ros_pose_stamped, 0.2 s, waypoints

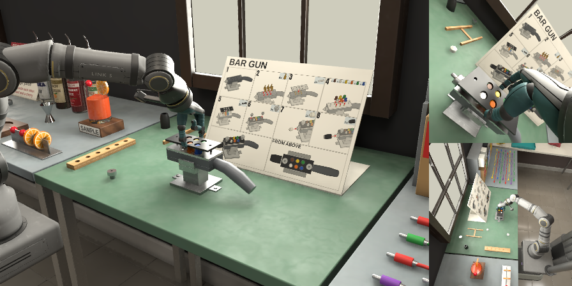R 440 -315 899, 0 0 -100, 100 0 0, 33, tips 13 7 105, 12 68 105, 5 38 53. Base. Camera -295 -983 1284, 72 59 -37, 62 -78 -5
pose: {position: {x: 0.4398, y: -0.3146, z: 0.8989}, orientation: {x: 0.706, y: 0.708, z: 0.001, w: 0.001}}
gripper: {position: 0.0332}
thumb: {thumb_x: 0.0127, thumb_y: 0.0071, thumb_z: 0.1046}
index: {index_x: 0.0124, index_y: 0.0679, index_z: 0.1053}
middle: {middle_x: 0.0053, middle_y: 0.0379, middle_z: 0.0531}
base: {forward: 0.0000, left: 0.0000, turn_left: 0.000}

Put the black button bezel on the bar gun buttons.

pose: {position: {x: 0.4399, y: -0.3144, z: 0.8991}, orientation: {x: 0.707, y: 0.708, z: -0.003, w: -0.001}}
gripper: {position: 0.0178}
thumb: {thumb_x: 0.0137, thumb_y: 0.0264, thumb_z: 0.1025}
index: {index_x: 0.0138, index_y: 0.0501, index_z: 0.1024}
middle: {middle_x: 0.0053, middle_y: 0.0379, middle_z: 0.0530}
base: {forward: -0.0001, left: 0.0010, turn_left: 0.000}
